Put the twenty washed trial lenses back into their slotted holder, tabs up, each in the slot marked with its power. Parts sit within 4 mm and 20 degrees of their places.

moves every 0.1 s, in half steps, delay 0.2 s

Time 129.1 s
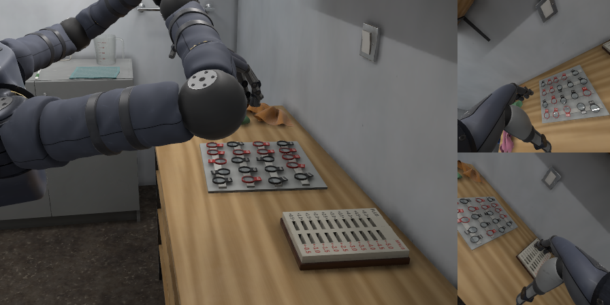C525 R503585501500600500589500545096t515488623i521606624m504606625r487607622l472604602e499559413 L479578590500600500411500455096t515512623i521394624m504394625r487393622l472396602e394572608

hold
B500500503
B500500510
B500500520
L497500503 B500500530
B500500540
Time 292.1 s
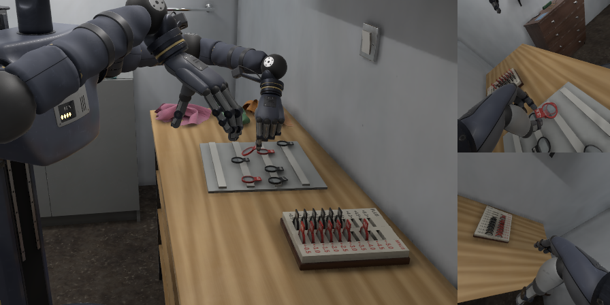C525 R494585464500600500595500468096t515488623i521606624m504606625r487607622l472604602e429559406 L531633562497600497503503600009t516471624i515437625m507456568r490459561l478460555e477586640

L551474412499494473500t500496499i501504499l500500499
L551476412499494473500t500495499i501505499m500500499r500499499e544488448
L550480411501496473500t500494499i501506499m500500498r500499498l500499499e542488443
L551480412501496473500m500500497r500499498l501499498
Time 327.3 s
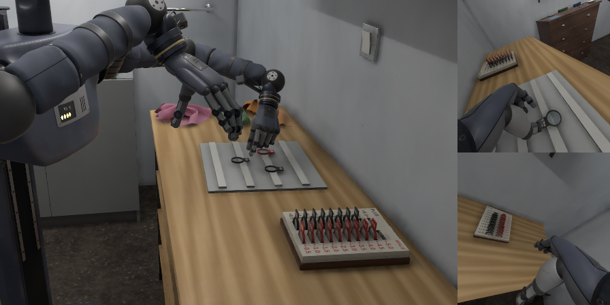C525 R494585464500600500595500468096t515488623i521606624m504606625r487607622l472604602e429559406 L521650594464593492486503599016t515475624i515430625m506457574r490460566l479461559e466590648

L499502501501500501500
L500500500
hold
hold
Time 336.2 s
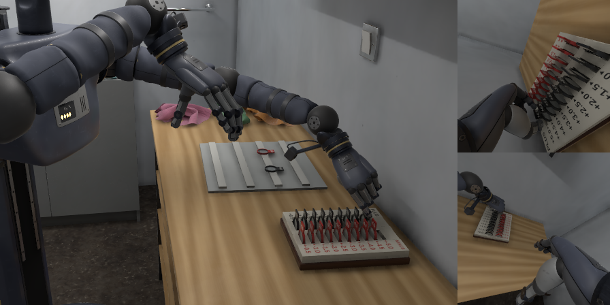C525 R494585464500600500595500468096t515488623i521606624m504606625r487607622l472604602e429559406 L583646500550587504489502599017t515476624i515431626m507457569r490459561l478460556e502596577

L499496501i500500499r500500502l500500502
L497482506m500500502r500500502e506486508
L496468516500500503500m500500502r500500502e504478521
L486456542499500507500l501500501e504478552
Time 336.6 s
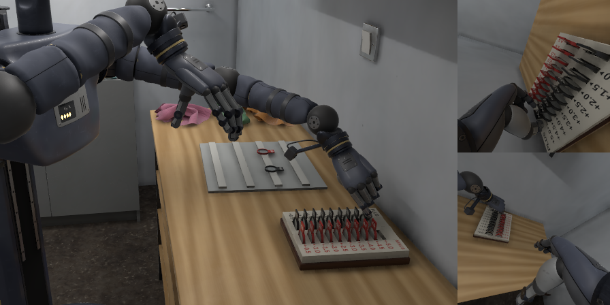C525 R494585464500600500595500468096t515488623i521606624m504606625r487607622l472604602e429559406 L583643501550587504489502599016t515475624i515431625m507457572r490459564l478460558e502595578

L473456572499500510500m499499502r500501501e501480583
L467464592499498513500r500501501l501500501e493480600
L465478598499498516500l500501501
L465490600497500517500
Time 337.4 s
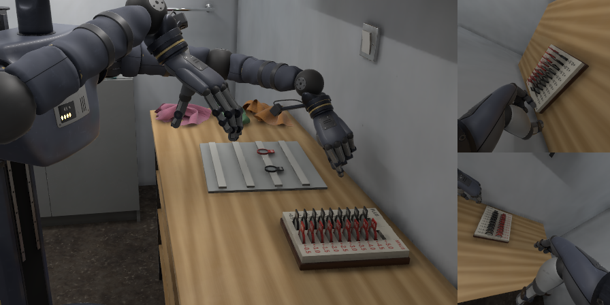C525 R494585464500600500595500468096t515488623i521606624m504606625r487607622l472604602e429559406 L570635535534594502487503599017t515475624i515430625m506457574r490460566l478461559e496590612

L465510600499500516500e463494568
L466512599499500516500
L465512598499500516500
L465514598497500517500
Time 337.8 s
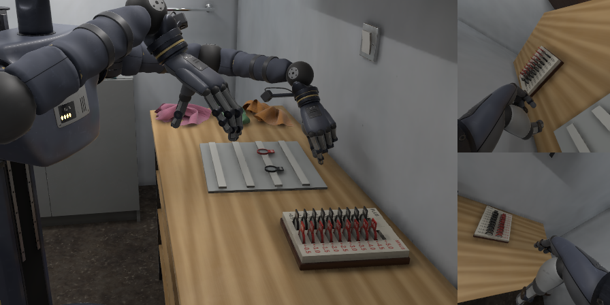C525 R494585464500600500595500468096t515488623i521606624m504606625r487607622l472604602e429559406 L561637559522598500487503599017t515475624i515430625m506457574r490460566l478461559e488590627

L465516598497500517500
L465518598499500516500
L466518596499500516500
L466520596499500516500
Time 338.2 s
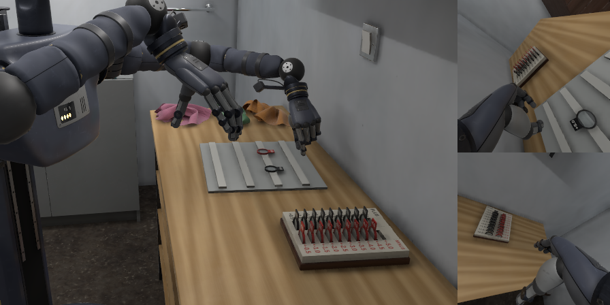C525 R494585464500600500595500468096t515488623i521606624m504606625r487607622l472604602e429559406 L554640577512599499487503599017t515475624i515430625m506457574r490460566l478461559e478590638

L466524596499500516500
L466526596499500516500e469490525
L467526592500500514500
L473526578500500511500
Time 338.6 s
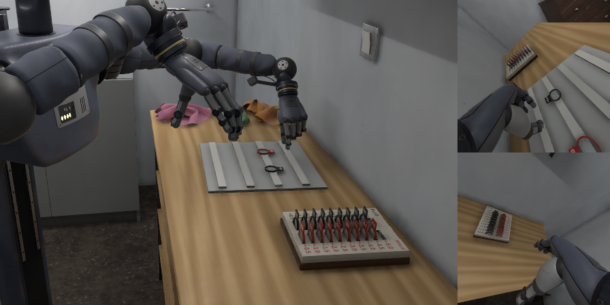C525 R494585464500600500595500468096t515488623i521606624m504606625r487607622l472604602e429559406 L545646600500600497486503599017t515475624i515430625m506457574r490460566l478461559e471589645

L477524559499500510500
L486520537499500507500
L494514520501500504500
L497508508
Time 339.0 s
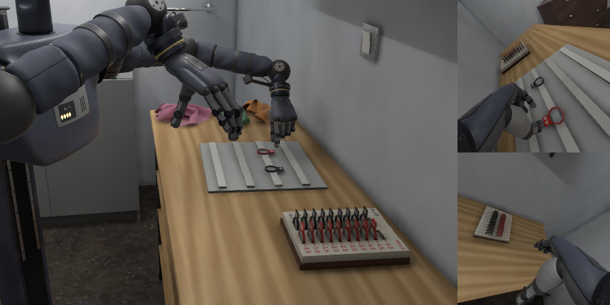C525 R494585464500600500595500468096t515488623i521606624m504606625r487607622l472604602e429559406 L541650611494600496486503599017t515475624i515430625m506457574r490460566l478461559e468589647

hold
hold
hold
hold
L501520499499500501500
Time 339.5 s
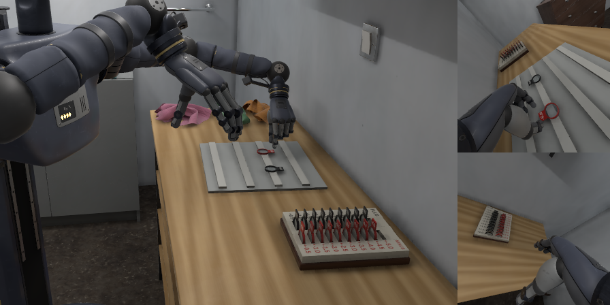C525 R494585464500600500595500468096t515488623i521606624m504606625r487607622l472604602e429559406 L540651612493600497486502599017t515475624i515430625m506457574r490460566l478461559e468589647

L500538497
L500536500
L499522501t500496500i500503500
Lt500495500
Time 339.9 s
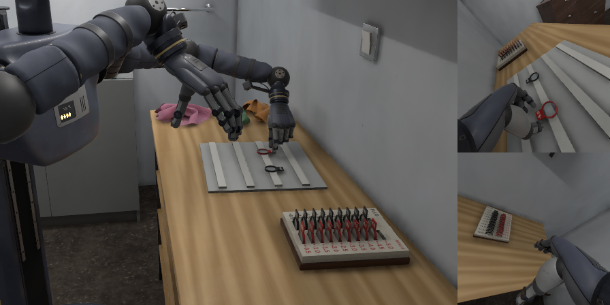C525 R494585464500600500595500468096t515488623i521606624m504606625r487607622l472604602e429559406 L541657612493600496486503599017t515475624i515430625m506457574r490460566l478461559e469591646

L499502499500500497500i500504500
Lt500496500i500504500
hold
Lt499500500i499500500
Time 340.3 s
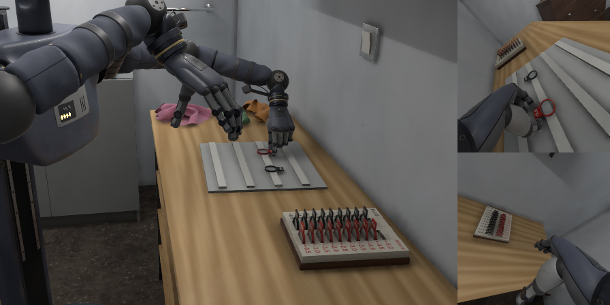C525 R494585464500600500595500468096t515488623i521606624m504606625r487607622l472604602e429559406 L540658612494600496486503599010t516471624i516434625m506457574r490460566l478461559e468591646

L500500500t500495499i500504499m500500499r500500499l501500499
L503492497t500493498i501506498m500500497r500500497l501500497
L504484490
L510472476500500494500t500494498i501506498m500500497r500500497l501500497
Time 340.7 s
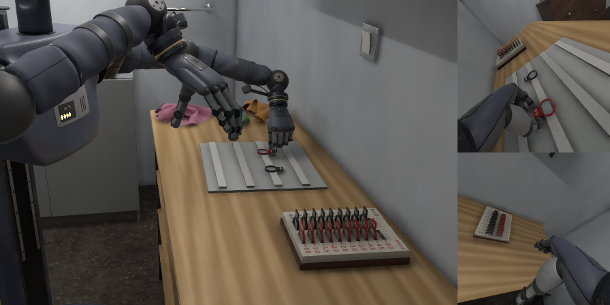C525 R494585464500600500595500468096t515488623i521606624m504606625r487607622l472604602e429559406 L541657612494600496486503599008t516469624i515435625m506457573r490460565l479461558e468591646

L517464458501500490500i500506499m500500497r500500497l501499498
L527458436503500486500m500500497l500499498
L534456418503500483500m500500497r500500497l500500498
L538460408501500482500e524494482
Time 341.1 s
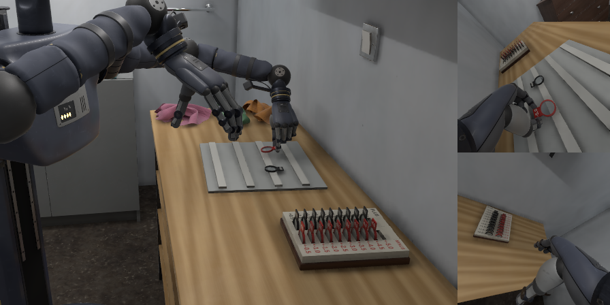C525 R494585464500600500595500468096t515488623i521606624m504606625r487607622l472604602e429559406 L546649601502600498486503599008t515469624i515436625m506456569r490460561l479460555e469590646

L538464405501500482500m500500497r500499498l500499498e528492477
L538466405503500480500e534498472
L538470405503500480500
L540472404501500479500t501494499m500499499r499499499
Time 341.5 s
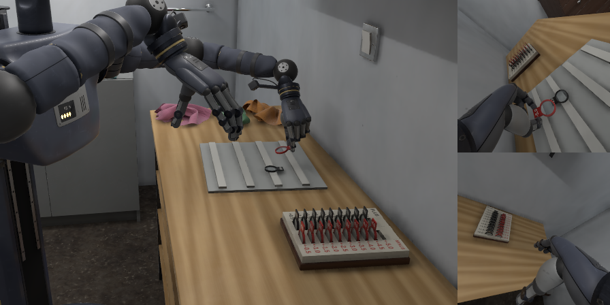C525 R494585464500600500595500468096t515488623i521606624m504606625r487607622l472604602e429559406 L553642584514599499487503599008t515469624i515436625m506456566r490459558l479460553e476589641

L541474405501500479500
L541474405501500479500
L540476404503500480500
L540478404503500480500
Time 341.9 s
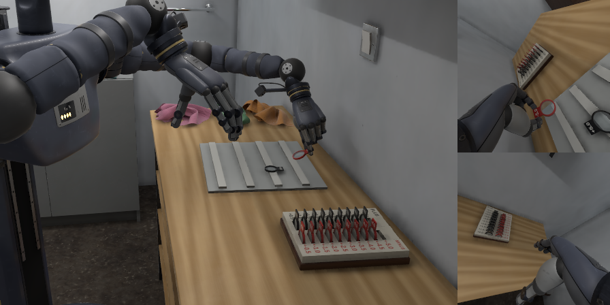C525 R494585464500600500595500468096t515488623i521606624m504606625r487607622l472604602e429559406 L563636563529596501487503599008t516469624i515436625m506455565r490459558l478459552e484590632

L540482404504500479500e541492439
L540484404503500477500
L540484404501500479500
L540486404501500479500
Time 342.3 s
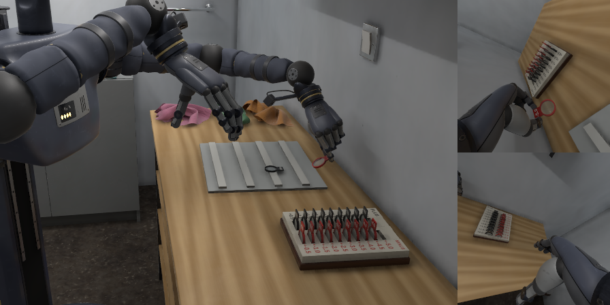C525 R494585464500600500595500468096t515488623i521606624m504606625r487607622l472604602e429559406 L573632540544590503488502599008t516469624i515436625m506455565r490459558l478459552e493589618

L541488402501500479500
L541492402501500479500
L541496402503500477500
L541500402503500477500e520498401
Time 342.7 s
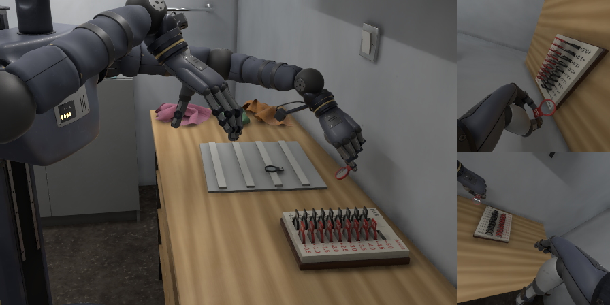C525 R494585464500600500595500468096t515488623i521606624m504606625r487607622l472604602e429559406 L583629519557582505488503599008t516469624i515436625m506455565r490459558l478459552e500590601

L541504402504500479500e511498395
L542512404503500480500e503504387
L541524408503500480500
L533532428501500482500
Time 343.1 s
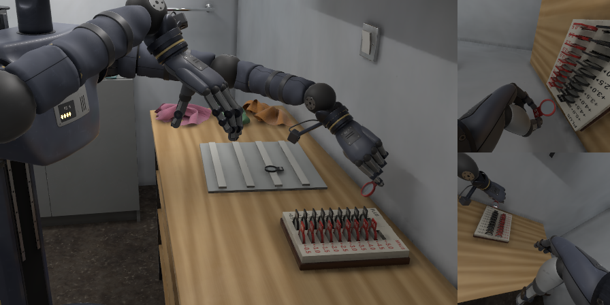C525 R494585464500600500595500468096t515488623i521606624m504606625r487607622l472604602e429559406 L593630498569573506489502599008t516469624i515436625m506455565r490459558l478459552e503590578

L521540451501500487500
L513536476
L506526492500500497500
L501514501
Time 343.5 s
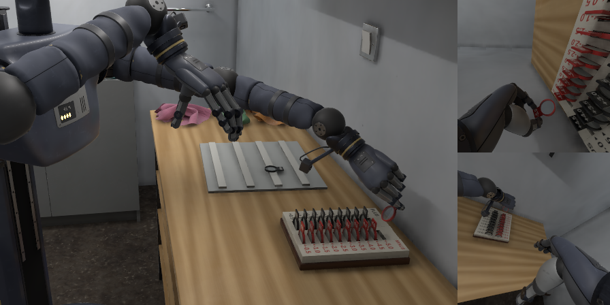C525 R494585464500600500595500468096t515488623i521606624m504606625r487607622l472604602e429559406 L597637488574567507489502599008t516469624i515436625m506455565r490459558l478459552e500593559

hold
hold
L500500500
hold
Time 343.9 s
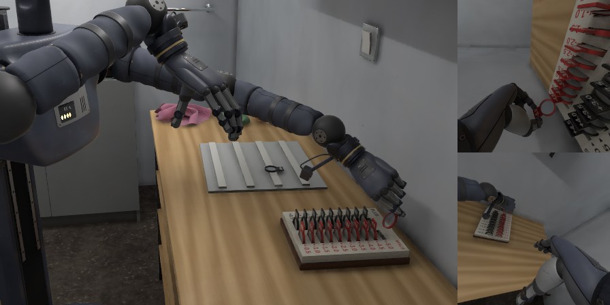C525 R494585464500600500595500468096t515488623i521606624m504606625r487607622l472604602e429559406 L597638488574567507489502599008t516469624i515436625m506455565r490459558l478459552e499595558

hold
hold
L501520501
L501538501
L499536501
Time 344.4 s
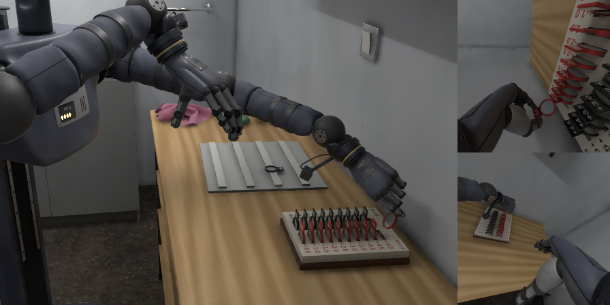C525 R494585464500600500595500468096t515488623i521606624m504606625r487607622l472604602e429559406 L597640488574567507489502599008t516469624i515436625m506455565r490459558l478459552e499595557

L497518500
L496506501
L492502500
L487498499
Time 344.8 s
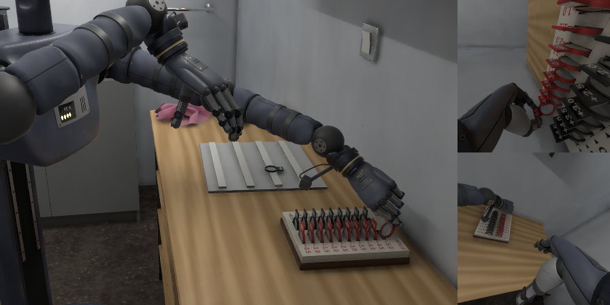C525 R494585464500600500595500468096t515488623i521606624m504606625r487607622l472604602e429559406 L597645488574567507489502599008t516469624i515436625m506455565r490459558l478459552e498598556

L483496497
L480496497
L480500497t500496499i501505499
L482504499t500498500i500502500e504496521
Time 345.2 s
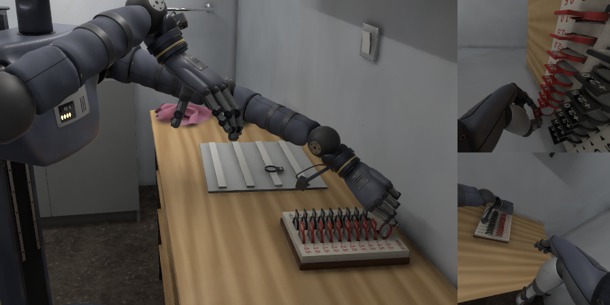C525 R494585464500600500595500468096t515488623i521606624m504606625r487607622l472604602e429559406 L593644488574567507489502599008t516469624i515436625m506455565r490459558l478459552e499598562

L482508499t500501500i500499500e504496518
L489506500t500502500i500498500
Lt500503500i500497500
Lt500504500i500496500
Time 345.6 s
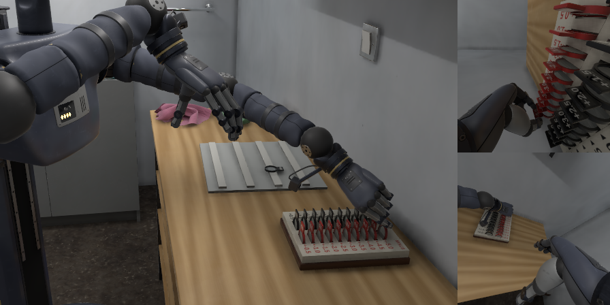C525 R494585464500600500595500468096t515488623i521606624m504606625r487607622l472604602e429559406 L590646488574567507489502599010t515470625i515435625m506455565r490459558l478459552e500597565

Lt500504500i500498500m500500502r500500502l500500502
Lm500502504r500500504l500500503
L499496501m500500506r500501503l500501503
L497482506m500499504r500500502
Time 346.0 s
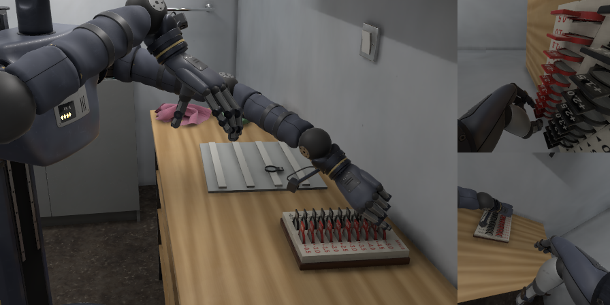C525 R494585464500600500595500468096t515488623i521606624m504606625r487607622l472604602e429559406 L590646488574567507489502599016t515474625i515431625m506456566r490459559l478459553e500597565

L494464514499500504500m500499504r500500502l500500502
L480452542497500514500
L466450574499502524500m500500502r500500502
L459462595497502528500m500500502r500500502l501500502
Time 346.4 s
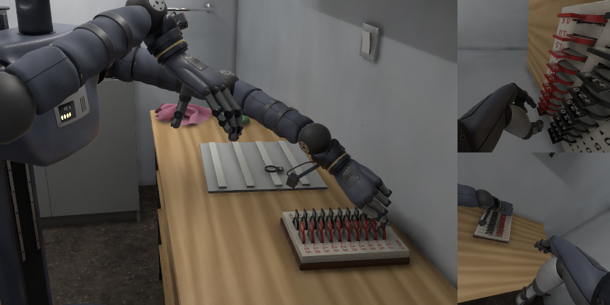C525 R494585464500600500595500468096t515488623i521606624m504606625r487607622l472604602e429559406 L588640491571570506489502599016t515475624i515431625m506456572r490459563l478460557e502594573

L455478602496502533500r500500502
L453492603496502533500
L455500602497502534500r500501501l500501501e483494590
L455506602497500534500e479494583
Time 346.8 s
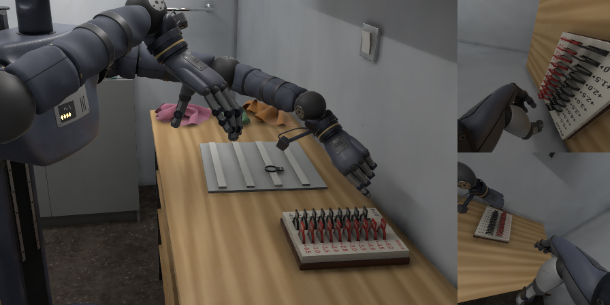C525 R494585464500600500595500468096t515488623i521606624m504606625r487607622l472604602e429559406 L579634510557582504490502599016t515475624i515431625m506456574r490459565l478460558e501591596

L455510602497500534500r500501501e473496581
L455514602496502533500
L455516602496502533500l501500500
L456518600497502534500
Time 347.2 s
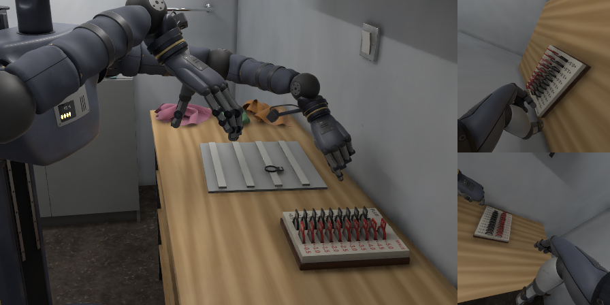C525 R494585464500600500595500468096t515488623i521606624m504606625r487607622l472604602e429559406 L569636531536593502490502599016t515475624i515431625m506456574r490460566l478461559e496590613

L456522600497502534500
L456524600497502534500
L456528600499502533500
L458532599497500531500
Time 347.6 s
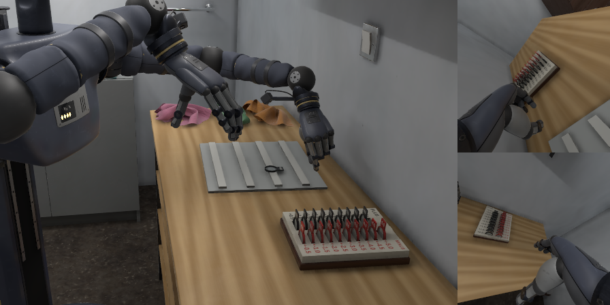C525 R494585464500600500595500468096t515488623i521606624m504606625r487607622l472604602e429559406 L558640552514599498490503599016t515475624i515431625m506456574r490460566l479461559e488592626

L460532593497500531500e473502533
L466530579499502527500e480498523
L473528561500502520500
L482524538499500513500
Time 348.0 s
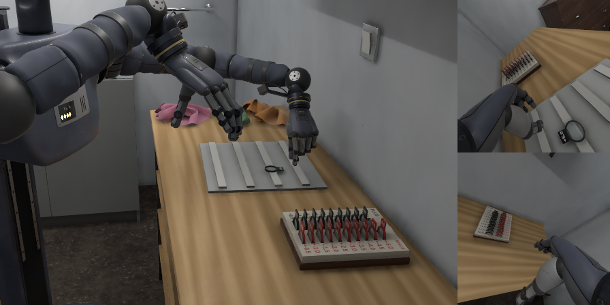C525 R494585464500600500595500468096t515488623i521606624m504606625r487607622l472604602e429559406 L548647573491600496490503599016t515475624i515431625m506456574r490460566l479461559e483593633

L492516520499500507500
L497508508
L499502501501500501500
hold
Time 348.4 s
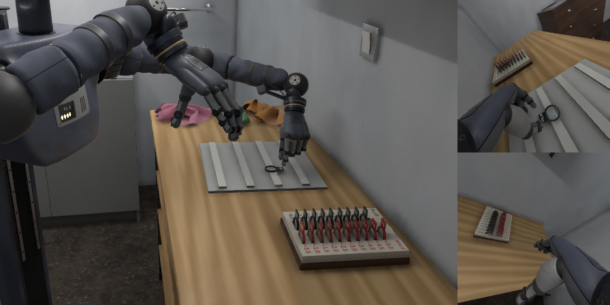C525 R494585464500600500595500468096t515488623i521606624m504606625r487607622l472604602e429559406 L545651580483598495491503600016t515475624i515431625m506456574r490460566l479461559e482594634

hold
hold
L499520499
L499540499501500501500
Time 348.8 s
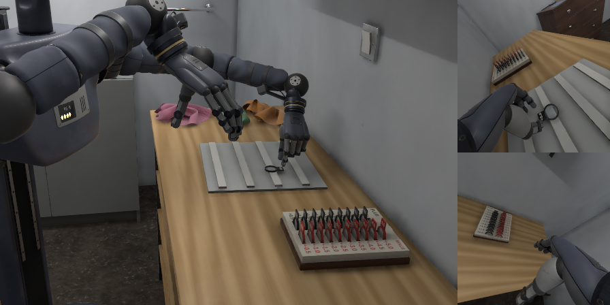C525 R494585464500600500595500468096t515488623i521606624m504606625r487607622l472604602e429559406 L545651580483598496491503600016t515475624i515431625m506456574r490460566l479461559e482594634

L500538500
L500520500t500496500i500504500
Lt500495500i500505500
L497502500500500497500t500495500i500505500
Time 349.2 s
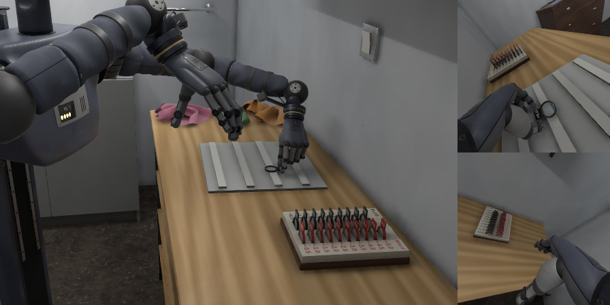C525 R494585464500600500595500468096t515488623i521606624m504606625r487607622l472604602e429559406 L545658580482598496491502600016t515475625i515432626m506456574r490460566l479461559e482596633

Lt500498499
Lt500493498i501507498m500500498r500499498l500500499
Lt500493498i501507498m500500497r500500497l500500497
Lm500500497
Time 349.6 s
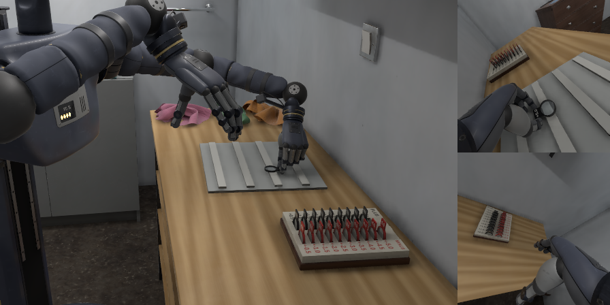C525 R494585464500600500595500468096t515488623i521606624m504606625r487607622l472604602e429559406 L544658580483599496491502600010t515471624i515436626m506456574r490460566l479461559e482596633

L501494499m500500497r500500497l501500497
L504484493t500496499i500503499m500500497r500500497
L511468480500500494500m500500497l500499498
L518458467501498487500r500499498
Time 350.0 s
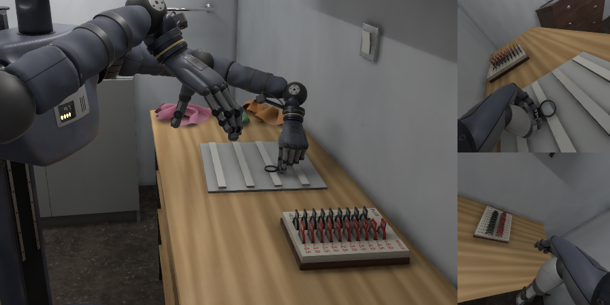C525 R494585464500600500595500468096t515488623i521606624m504606625r487607622l472604602e429559406 L545657580483599496491502600009t515470624i516437625m506456570r490460562l479461556e482596633

L530450448501498482500
L540448432501500479500r500499500
L545452424501500476500e528480469
L545458421503498475500e528482466
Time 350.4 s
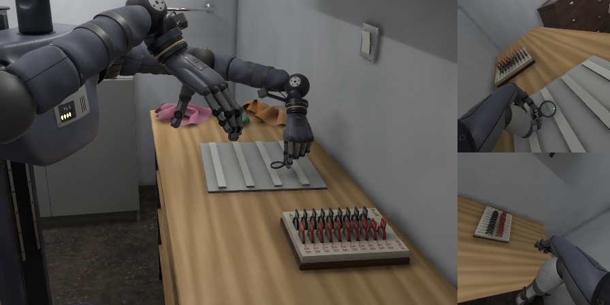C525 R494585464500600500595500468096t515488623i521606624m504606625r487607622l472604602e429559406 L550648571493600497490502599009t515470624i515436625m506456567r490459560l478460554e485594630

L547460419503498472500
L548462418503500472500
L548466418503500472500
L548472418503498472500
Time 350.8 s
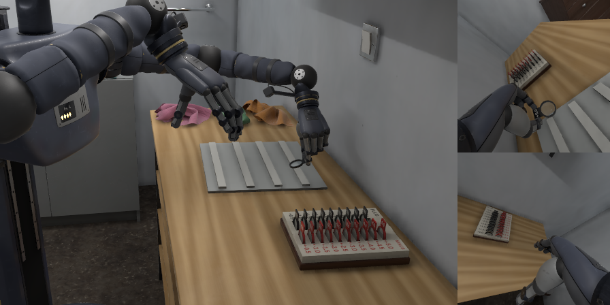C525 R494585464500600500595500468096t515488623i521606624m504606625r487607622l472604602e429559406 L561639554512599499490502599009t515470624i515436625m506456567r490459560l478460554e491591621

L550474417503498472500
L550476417503498472500e527488439
L550480417503498472500t501496499i501505499e526486435
L550486414503500472500t501495499r500499499
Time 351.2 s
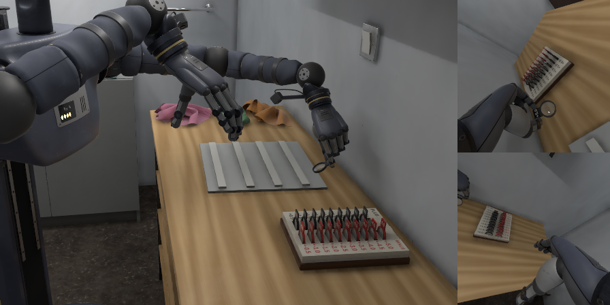C525 R494585464500600500595500468096t515488623i521606624m504606625r487607622l472604602e429559406 L574632534534594502489502599009t515470624i515436625m506456567r490459560l478460554e498589609

L550492414501500470500t501494499i501506499m500500499r500499498l500500499
L551498415501498470500m500500498
L551510415504498470500i500507498m500500498r500499498l500499498
L550522419504498473500t501494499m500500498
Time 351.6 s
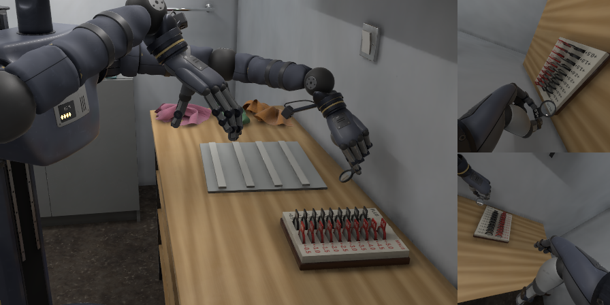C525 R494585464500600500595500468096t515488623i521606624m504606625r487607622l472604602e429559406 L586629516553585504489502599009t515470624i516437625m507456566r490458559l478460554e502588592

L537536438503500477500
L524544462501500484500
L513538484
L504526496500500497500i501505499
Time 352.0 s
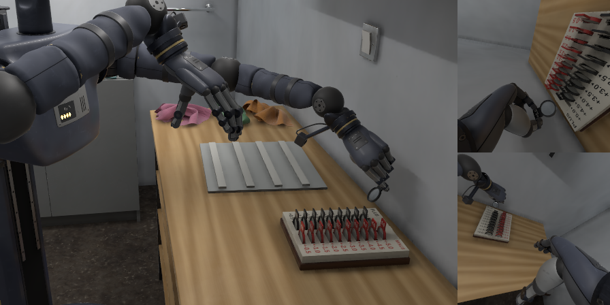C525 R494585464500600500595500468096t515488623i521606624m504606625r487607622l472604602e429559406 L594634503565576506489501599009t516470624i515437625m507456565r490457558l478459552e502592575

Lt500496499i501503499m500500501r500501501l501501501
L500504500m500500502
Lr500501502l501501502
Li500504499m500500502
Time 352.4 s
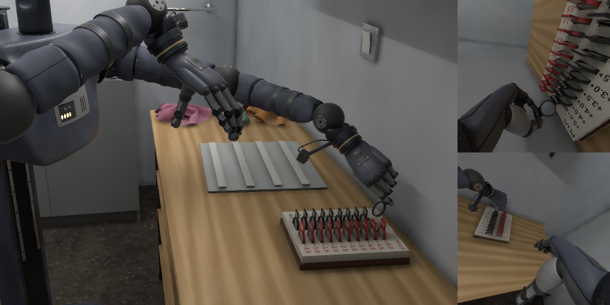C525 R494585464500600500595500468096t515488623i521606624m504606625r487607622l472604602e429559406 L595639502567574506489501599009t516470624i516437625m507456566r490458558l479460553e502594573

hold
hold
L500518503
L500534503
